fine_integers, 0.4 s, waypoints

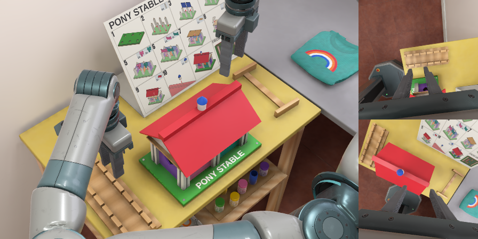R 511 -48 1051, 1 1 -100, 25 -97 -1, 70. L 525 339 975, 0 0 -100, 100 -7 0, 34. Base. Camera -26 666 1908, 45 -44 -78, -70 -71 0
51060,-4837,105103,-31059,-4017,-203,6993,52507,33886,97477,22904,21442,-38,3427,0,0,0

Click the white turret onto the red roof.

50644,-6960,105303,-31176,-4034,-26,6993,52521,34006,97445,22899,21445,-42,3427,9,60,1
